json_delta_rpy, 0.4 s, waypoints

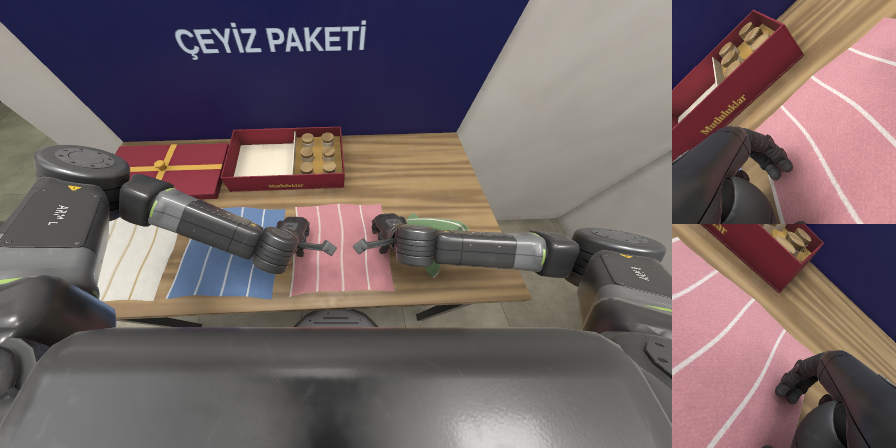R 343 -128 22, 0 0 -100, 99 10 0, 49, tips 15 15 124, 23 79 126, 6 79 125, -10 40 66, -21 39 60. L 333 97 22, 0 0 -100, -100 3 0, 49, tips 15 -15 124, 24 -79 125, 6 -79 125, -10 -40 66, -21 -39 60. Base. Head 0 60. Camera 64 0 614, 49 0 -87, 0 -100 0

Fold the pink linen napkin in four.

{"right": {"position": {"x": 0.1, "y": 0.5, "z": -6.8}, "rotation": {"roll": 0.1, "pitch": 0.0, "yaw": 0.0}, "thumb": {"thumb_x": 0.1, "thumb_y": -0.1, "thumb_z": 0.0}, "index": {"index_x": 0.0, "index_y": 0.2, "index_z": 0.0}, "middle": {"middle_x": 0.0, "middle_y": 0.4, "middle_z": 0.7}, "little": {"little_x": -0.6, "little_y": 0.1, "little_z": -0.4}}, "left": {"position": {"x": 0.7, "y": 1.6, "z": -7.8}, "grip": 0.52, "thumb": {"thumb_x": 0.1, "thumb_y": 0.4, "thumb_z": -0.1}, "index": {"index_x": 0.0, "index_y": 0.0, "index_z": -0.1}, "middle": {"middle_x": -0.1, "middle_y": 0.0, "middle_z": 0.3}, "ring": {"ring_x": -0.8, "ring_y": 0.0, "ring_z": -0.4}, "little": {"little_x": 0.2, "little_y": 0.0, "little_z": 0.1}}}
